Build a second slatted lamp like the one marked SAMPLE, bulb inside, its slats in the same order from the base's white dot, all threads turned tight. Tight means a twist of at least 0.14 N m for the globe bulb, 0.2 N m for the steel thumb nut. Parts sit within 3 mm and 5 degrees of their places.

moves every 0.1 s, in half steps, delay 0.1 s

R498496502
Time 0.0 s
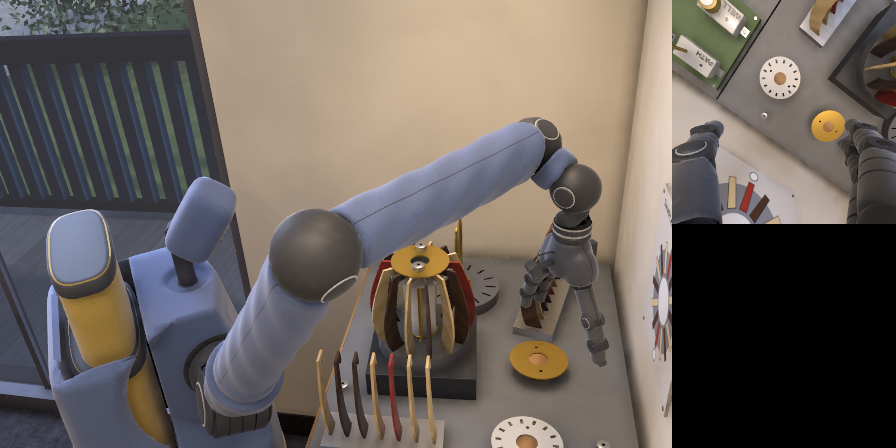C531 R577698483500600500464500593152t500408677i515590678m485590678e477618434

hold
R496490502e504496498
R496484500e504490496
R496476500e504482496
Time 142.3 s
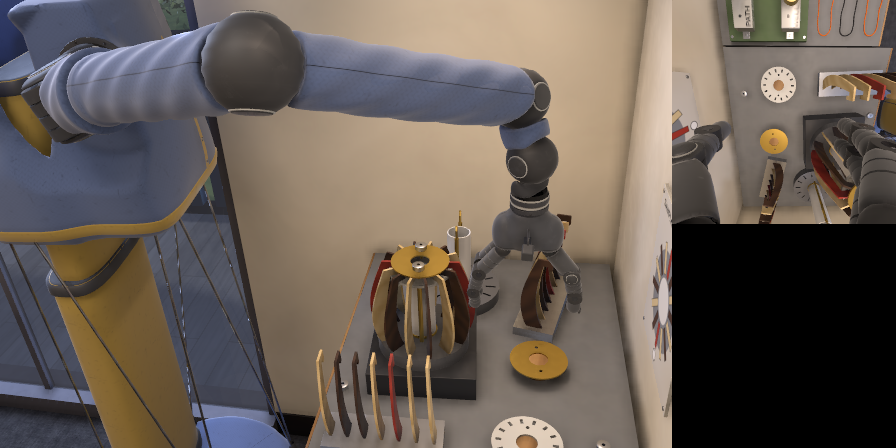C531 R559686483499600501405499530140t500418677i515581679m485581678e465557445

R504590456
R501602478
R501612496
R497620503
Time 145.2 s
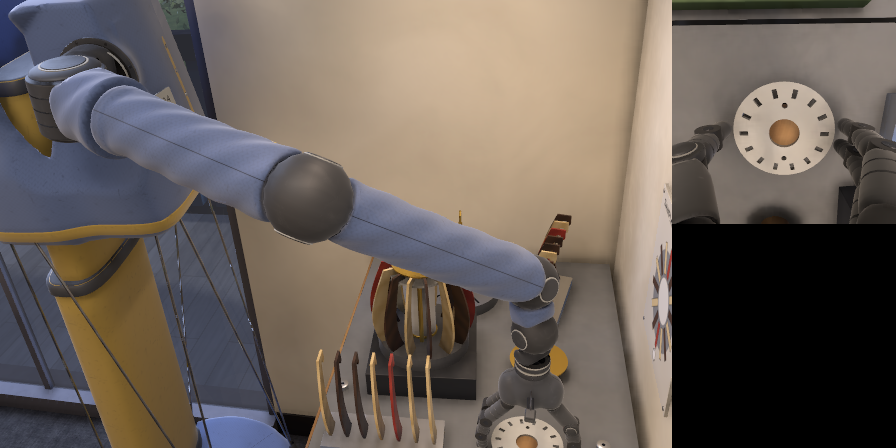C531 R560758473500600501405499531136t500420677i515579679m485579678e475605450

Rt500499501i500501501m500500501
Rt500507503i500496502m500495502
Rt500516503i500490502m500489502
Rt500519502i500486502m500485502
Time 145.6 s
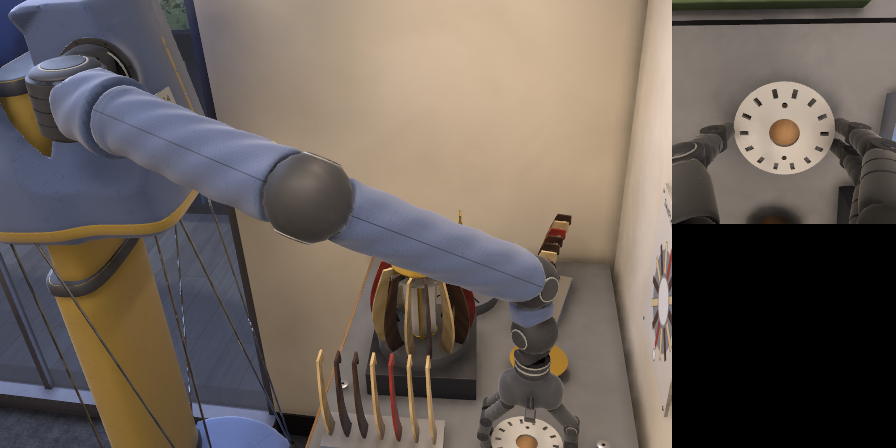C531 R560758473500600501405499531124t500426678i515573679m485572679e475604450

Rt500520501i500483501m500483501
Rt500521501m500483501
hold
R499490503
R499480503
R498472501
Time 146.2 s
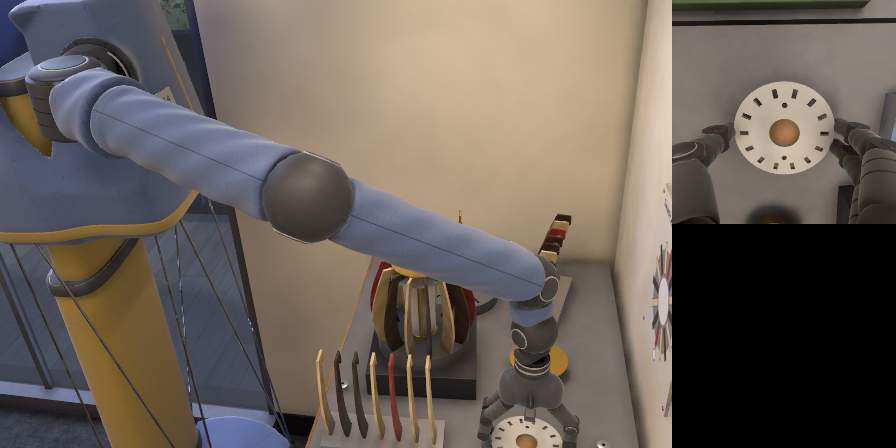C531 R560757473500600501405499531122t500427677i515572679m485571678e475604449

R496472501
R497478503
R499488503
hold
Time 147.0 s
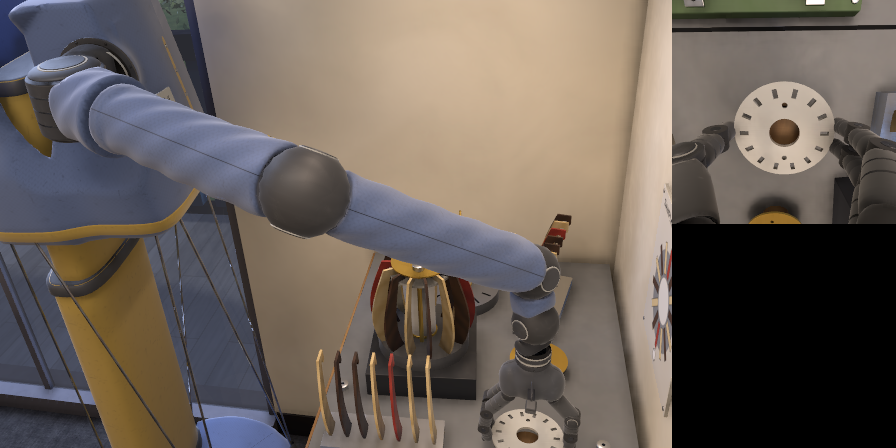C531 R560753473499600501405499531122t500427677i515572679m485571678e474601448

R499408503
R497388503e489438487
R499372503e488428489
R499368503e487426492
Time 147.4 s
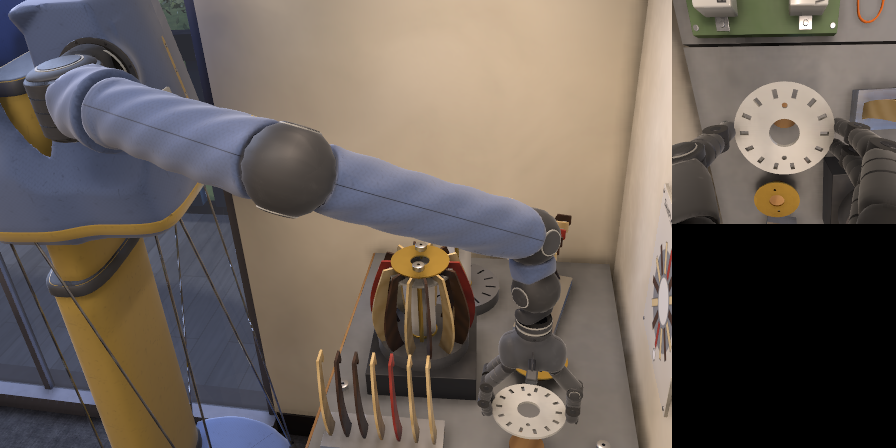C531 R560733473500600501405500531122t500427677i515572679m485571678e471591444

R499366503
R499366503
R498364505
R498366513e489436504
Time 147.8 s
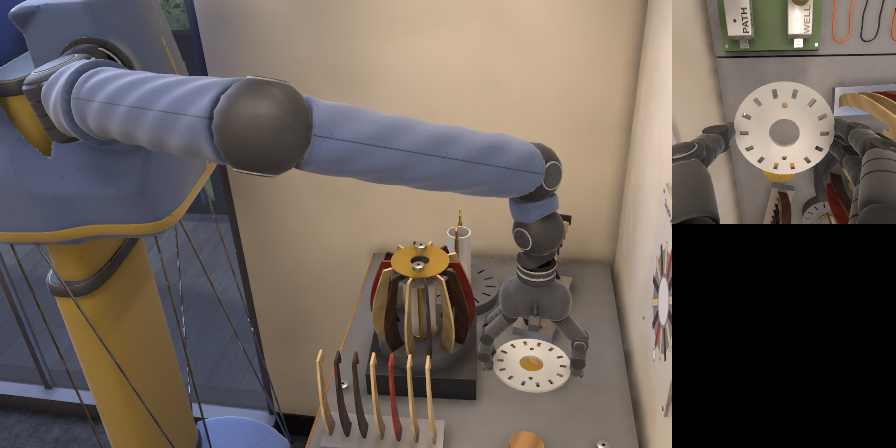C531 R560705473501600501405500531122t500427677i515572679m485571678e465574441

R496376537e496436514
R494394568e505448521
R492430598e521468531
R489464620e535486539
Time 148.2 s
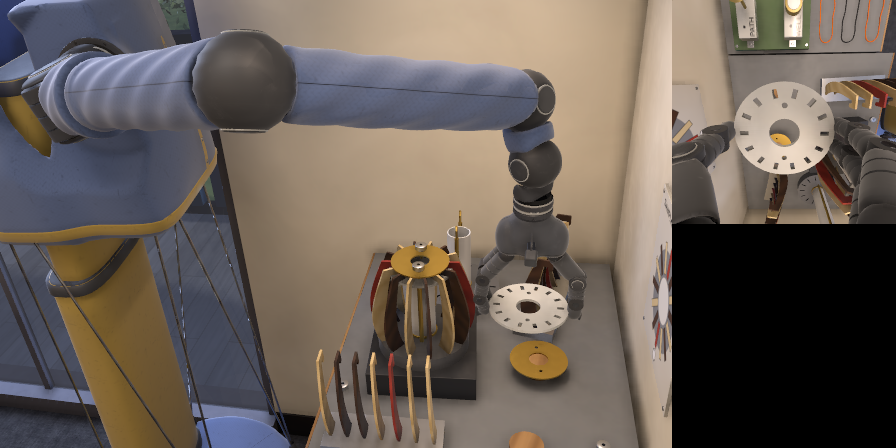C531 R560681482501600501405501532122t500427677i515572679m485571678e462560441

R489492631e543500544
R489504633e546508547
R487510632e547510549
R485508632e548510553
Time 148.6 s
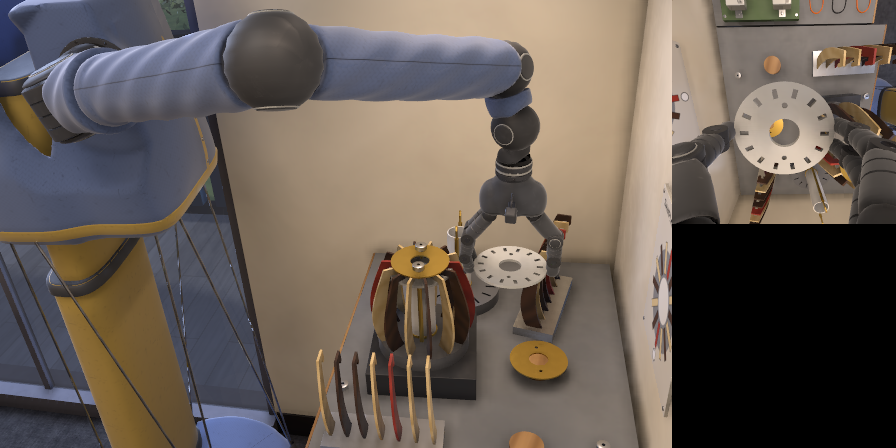C531 R558680510500600500405500531122t500427677i515572679m485571678e470558450

R487508632e547510556
R487508632e549514561
R487510632e551518567
R488510634e551516571
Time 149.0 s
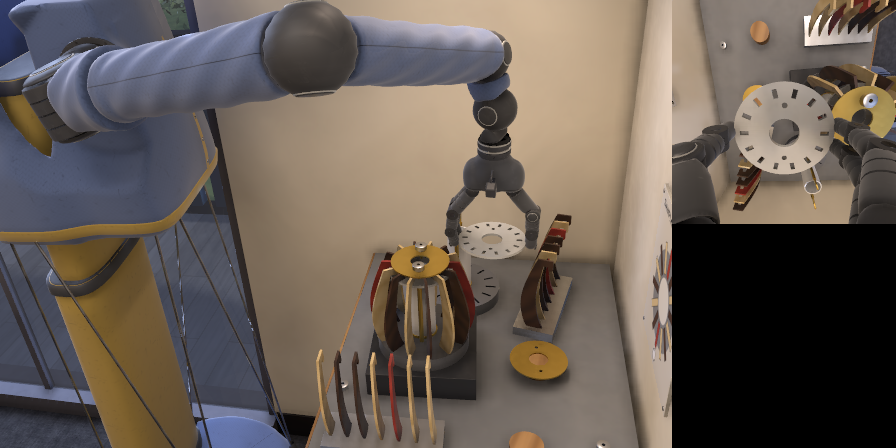C531 R555683537500600500405500532122t500427677i515572679m485571678e481559463

R487510632e547512573
R486510630e546516577
R488508629e546520583
R488510629e543520587
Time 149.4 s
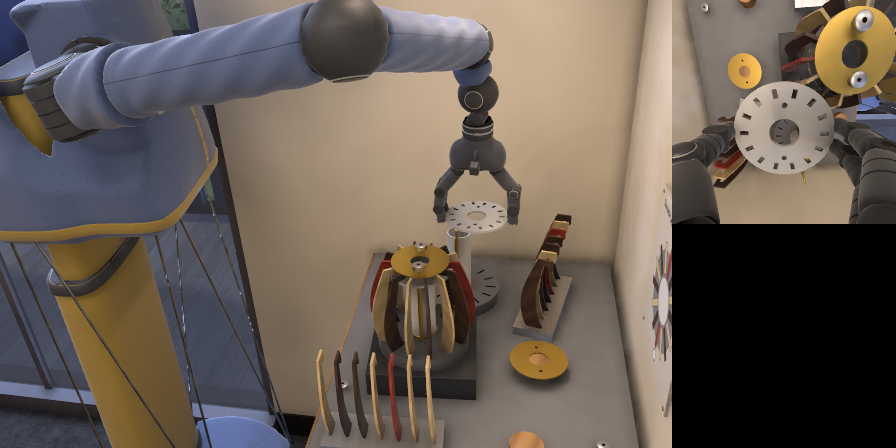C531 R553686565500600500405499531122t500427677i515572679m485571678e492562480

R487512632502500499500e540520590
R486516630e538522595
R489532618
R489550601
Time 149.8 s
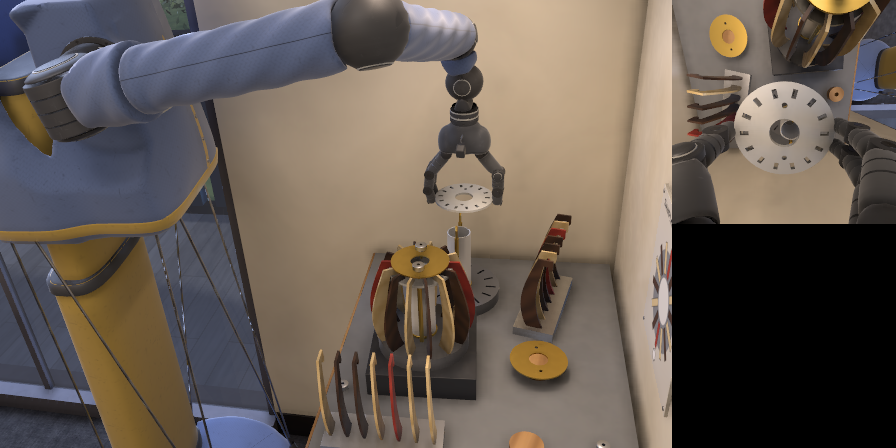C531 R551689593500600501405499532122t500427677i515572679m485571678e500565500

R493560560
R497560520
R497550499
R497536499
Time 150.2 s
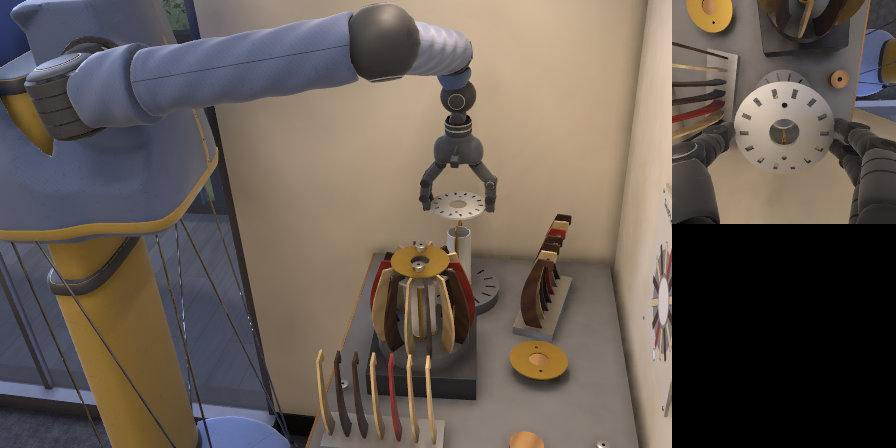C531 R550703603499600501405499532122t500427677i515572679m485571678e505574512

R498518501
hold
hold
hold
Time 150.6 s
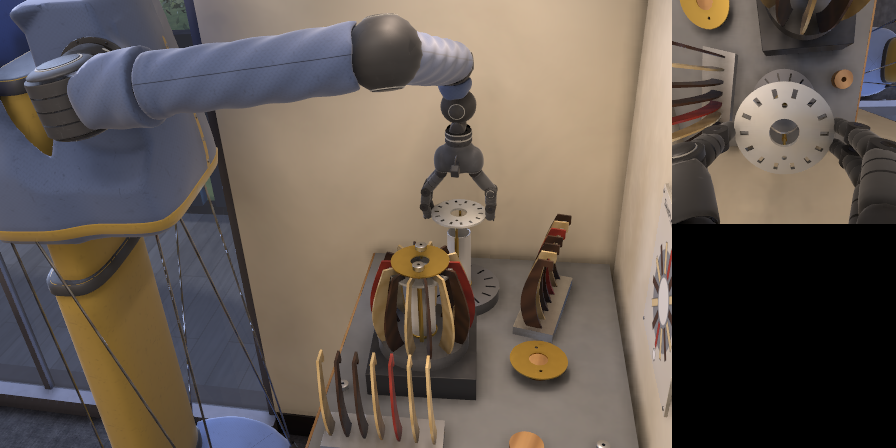C531 R550706603500600501405499531122t500427677i515572679m485571678e506578512

hold
R497502503
R497506503
R498508505
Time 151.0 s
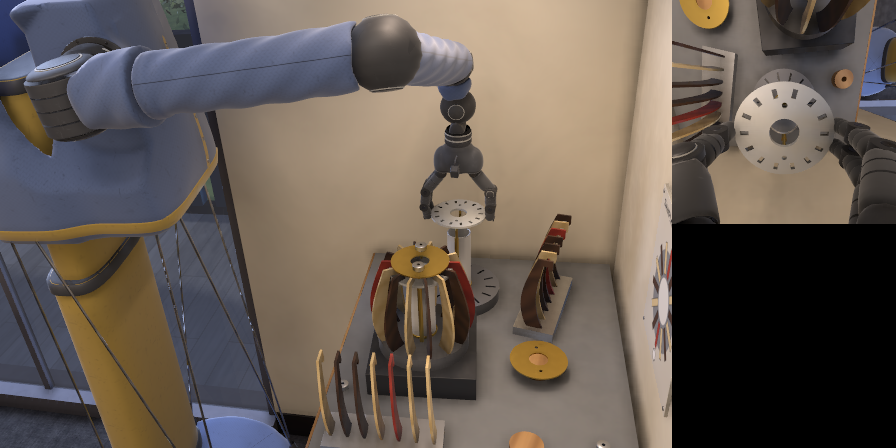C531 R549707603500600501405499531122t500427677i515572679m485571678e506578512

R498506505
R497506503e501504504
R496504501e501502504
R496504501t500520501i500483502
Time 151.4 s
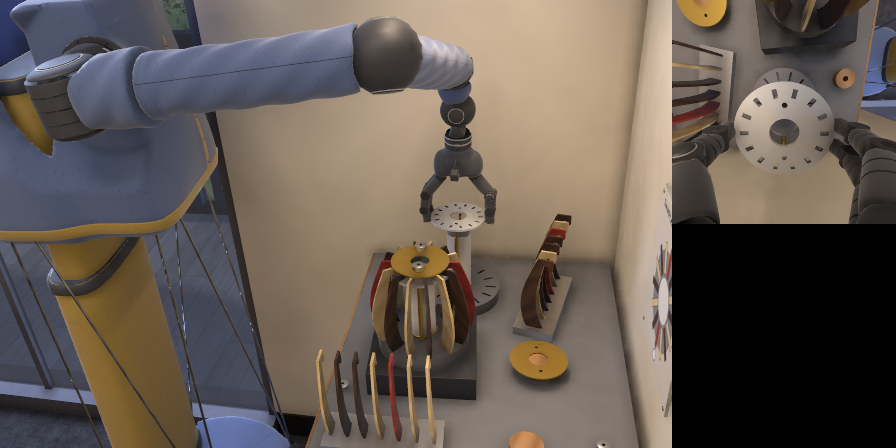C531 R549709603500600501405499532122t500427677i515572679m485571678e506579513

R497508503
R499510503
R499508503
R499508503
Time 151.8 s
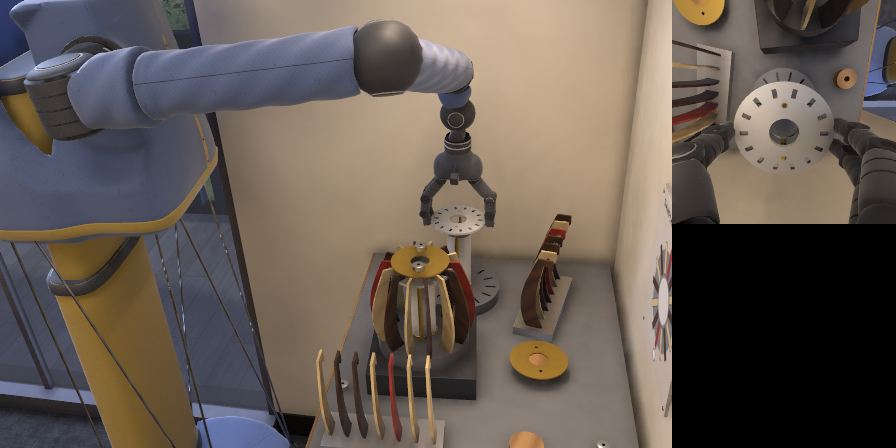C531 R549711603500600501405499531122t500427677i515571679m485571678e506581513

R499508503
R499508503
R499508503
R497508503
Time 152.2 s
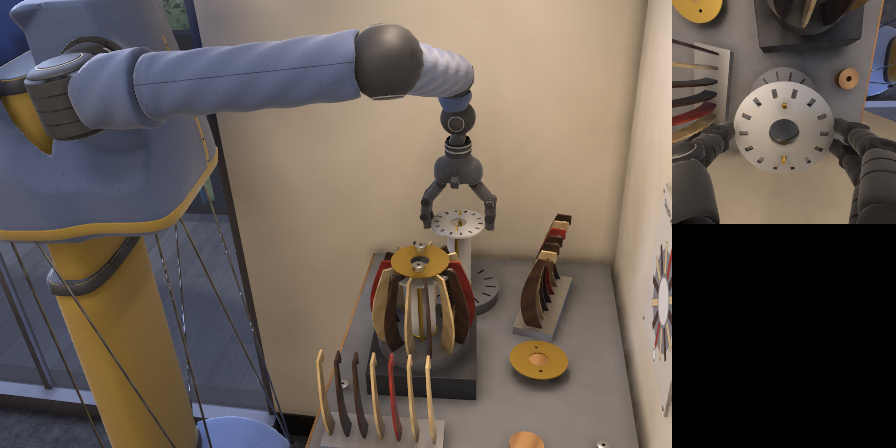C531 R549714604500600501405499531122t500427677i515571679m485571678e506582513

R497508503
R499508503
R499510503
R499510503
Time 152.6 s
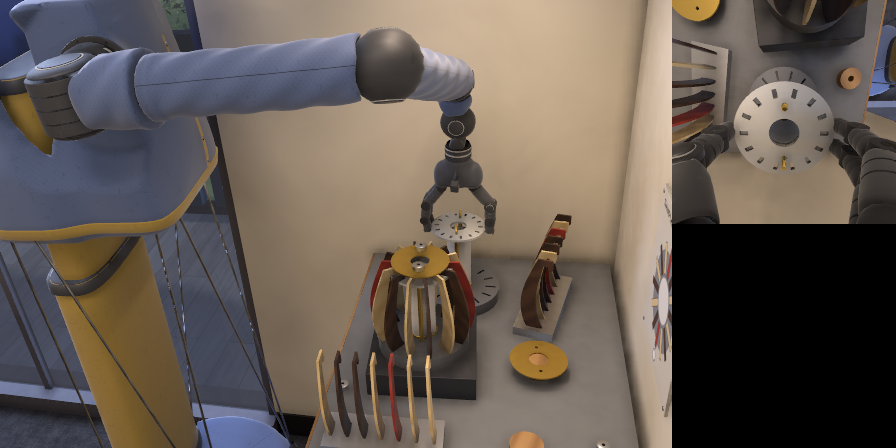C531 R549716604500600501405499532122t500427677i515571679m485571678e507584514

R497508503
hold
R499496503
hold
hold
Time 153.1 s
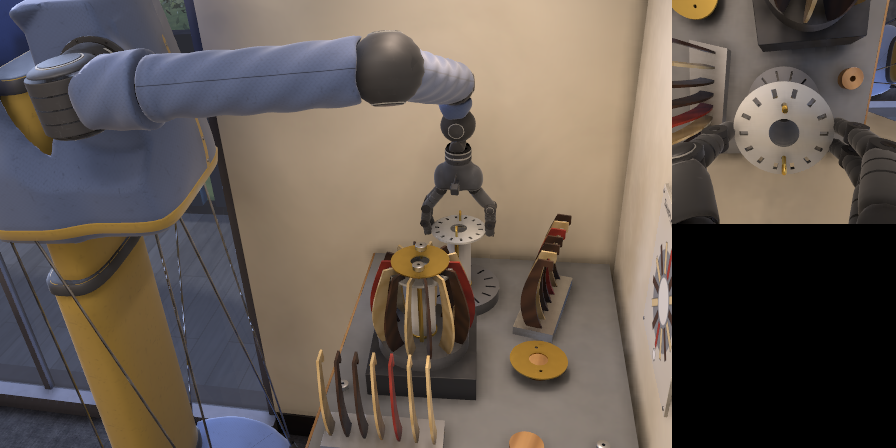C531 R550718604500600501405499532122t500427677i515571679m485571678e507585514

R497498503
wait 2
Rt500517501i500486501m500487501
Rt500507501i500494501m500494501
Rt500499500i500501500m500501500
Rt500499500i500502500m500502500
Rt500498500i500503500m500503500
Rt500497500i500504500m500504500
hold
Rt500497500i500501500m500503500
Rt500499500i500501500
hold
Rt500501500i500502499
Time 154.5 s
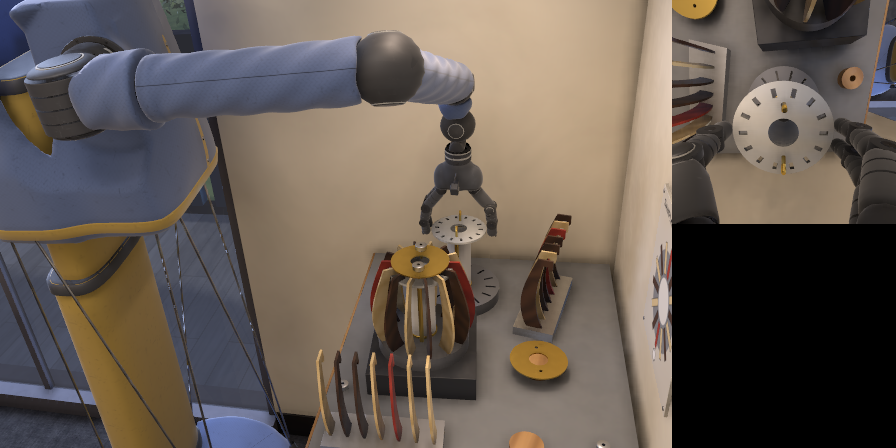C531 R549718604500600501405499531134t500420677i515576679m485577678e507585514

R498496501
R498494501
R499486503m500501500
R497476503
R497466503
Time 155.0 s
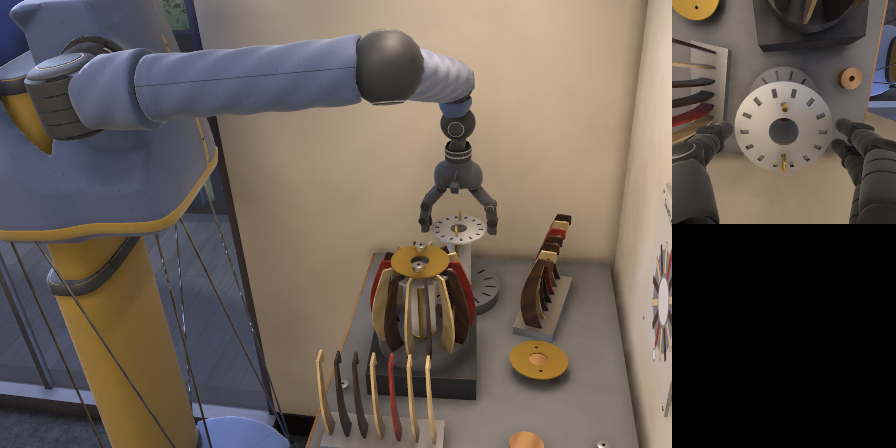C531 R549716604500600501405499531134t500421677i515578678m485577678e507585514

R499460503
R499464503
R499472503
hold
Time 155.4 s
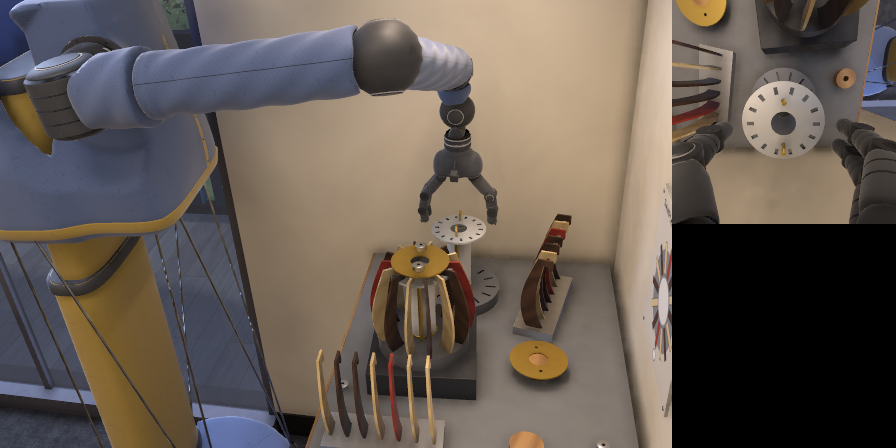C531 R549709604500600501405500531134t500421676i515578678m485577678e506580513

R498494501
hold
hold
R497476503500504500500t500503500i500497500m500499499
R497456503500512500500t500511500i500489500m500490499
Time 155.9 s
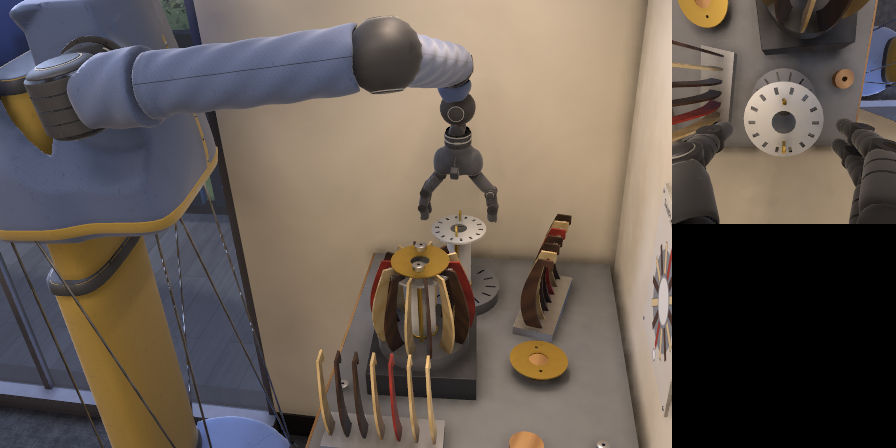C531 R549708603500600501405499531134t500421676i515578678m485578678e506579512

R499452503500538500500t500512500i500488500m500489500e497480497
R499460503500566500500t500509500i500488500m500488500e497472503
R499472503498582501500t500505500i500487500m500487500e499486503
R497486503499586503500t500504500i500487500m500488500e502512499
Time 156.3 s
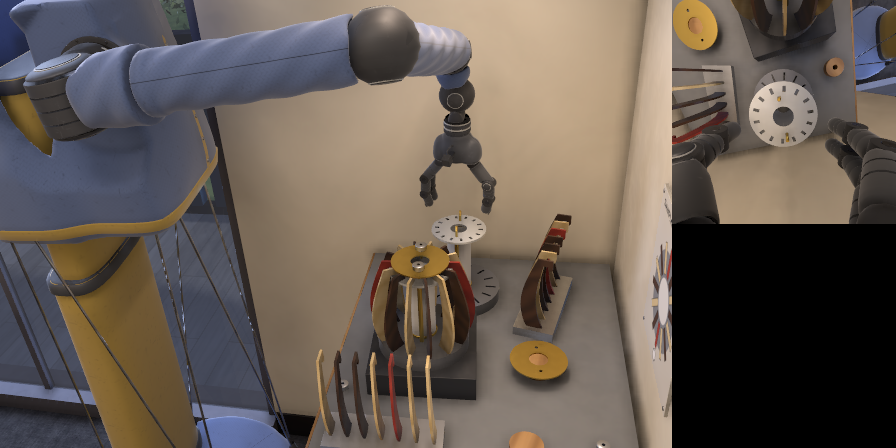C531 R549699603500600502418499557112t500432677i515566678m485567678e505574511

R499496503499588503500t500505500i500487500m500488500e503528497
R501498502500588500500t500508500i500488500m500488500
R499498503500588500500t500509500i500488500m500488500e502522499
R497496503498586501500t500509500i500488500m500488500e501492510
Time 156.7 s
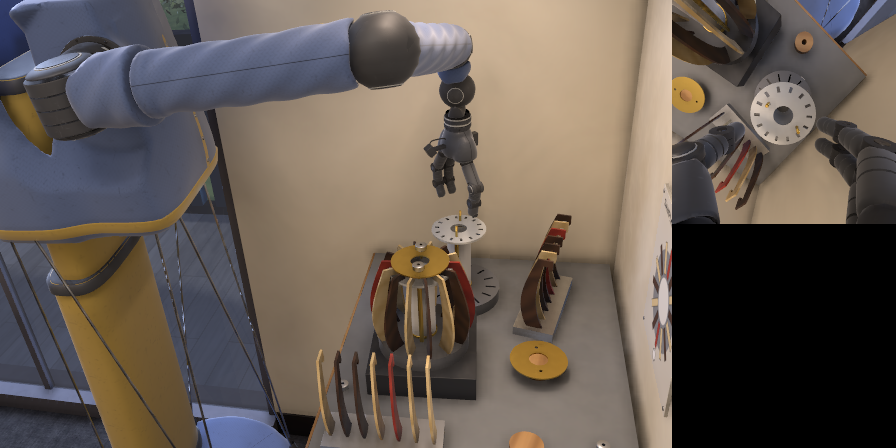C531 R550698604500600501469499595091t500438677i515551678m485552678e505577510

R495496504498580501500t500509500i500488500m500488500e500470517
R498496505500574500500t500509500i500488500m500488500e499466515
R499498503500556500500t500512500i500488500m500488500e499476509
R498496501501536502500t500512500i500488500m500488500e499488504
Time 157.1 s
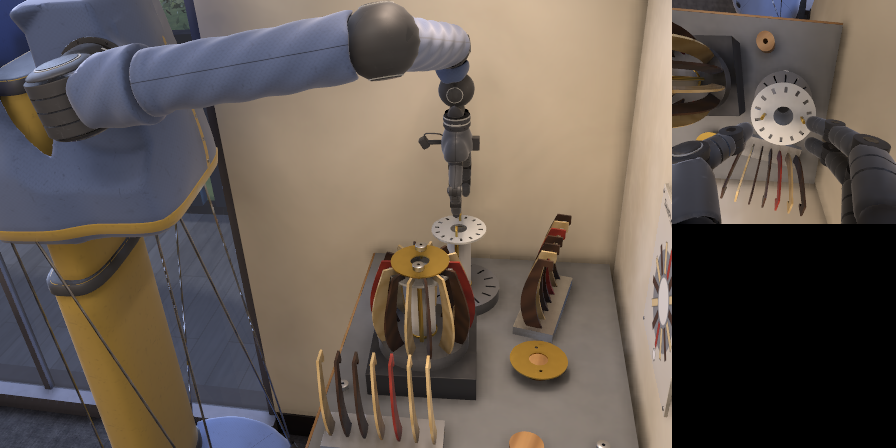C531 R549698604500600500529500596065t500449677i515536678m485538678e505573512

R498498501501518502500t500512500i500488500m500488500
R498498501500506500500t500512500i500488500m500488500
Rt500512500i500495500m500489500
Rt500512500i500495500m500495500
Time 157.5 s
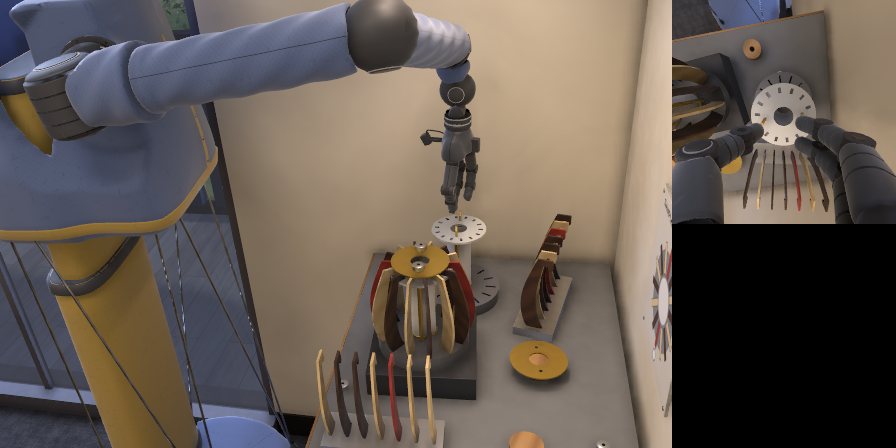C531 R549697603500600501546500589037t500464677i515522678m485524678e505571513

Rt500512500i500497500m500496500
R499498503t500502500i500499500m500499500
Rt500504498i500494498m500494498
Rt500504500i500499500m500499500
